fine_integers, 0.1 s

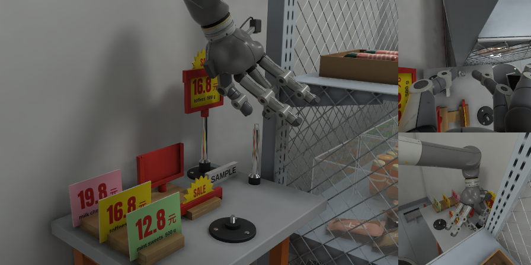R 568 -265 167, -18 -47 -86, -97 25 7, 32, tips 0 -29 175, 30 125 157, 0 26 178, -30 125 157. Base. Camera 167 504 363, 55 -78 -28, -82 -58 0
56817,-26454,16666,16497,-20891,3656,3169,0,-2866,17538,3034,12464,15709,0,2633,17831,-3034,12463,15710,0,0,0

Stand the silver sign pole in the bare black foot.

56825,-26453,15655,16518,-20883,3670,2900,0,-2666,17638,3034,12414,15660,0,2333,17831,-3034,12413,15661,1,0,-1
